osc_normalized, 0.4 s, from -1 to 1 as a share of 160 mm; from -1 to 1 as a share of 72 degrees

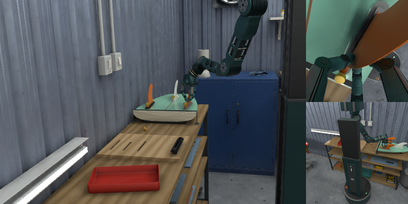R 420 -363 125, 10 -1 -99, -99 11 -10, 1, tips 0 -13 152, 8 4 151, -5 3 151. Base. Camera 202 1680 587, 21 -95 -22, -98 -20 -4

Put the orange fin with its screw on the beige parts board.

[0.000, -0.001, 0.047, 0.000, 0.000, 0.000, 1.00, 0.000, 0.000, 0.000, 0.000, 0.000, 0.000, 0.000, 0.000, 0.000, 0.000, 0.000, 0.000]
